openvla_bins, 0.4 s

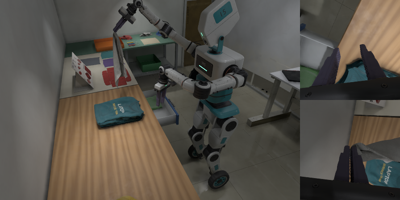R -264 -531 1546, -68 65 34, 70 43 57, 4. L 72 19 1440, -9 82 57, -61 41 -68, 46. Base. Camera 1822, -4 -83 -56

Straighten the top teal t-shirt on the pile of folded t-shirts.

128 128 128 128 128 128 12 128 128 128 128 128 128 91 128 128 128
